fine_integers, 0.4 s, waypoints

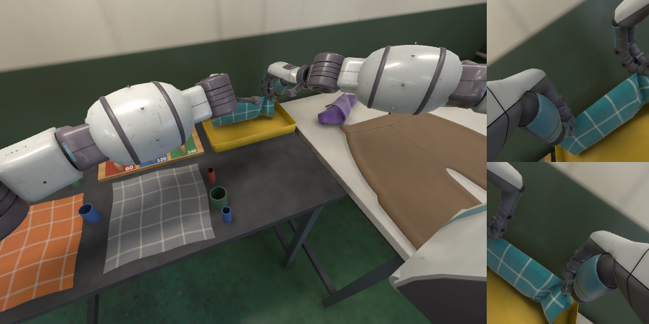R 763 -486 111, 42 1 -91, 91 0 42, 0, tips 23 53 152, 29 72 153, 6 61 152. L 798 -308 108, 38 -16 -91, -86 32 -41, 0, tips 20 -46 153, 29 -57 153, 6 -60 153. Head -32 49. Camera 219 -41 530, 56 -35 -75, -52 -85 0
76346,-48605,11132,19832,19889,4391,0,2276,5308,15205,2948,7190,15343,612,6127,15236,79800,-30792,10837,-16339,23555,-5154,0,1953,-4602,15256,2850,-5694,15291,551,-6001,15267,-5505,8494

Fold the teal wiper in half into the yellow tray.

74190,-48269,9388,20396,20434,3555,0,2511,7870,14003,2890,5602,14711,673,5542,14957,77654,-30404,9123,-16733,24129,-4071,16,2457,-7451,14091,2871,-3990,14532,648,-5320,14889,-5502,8494
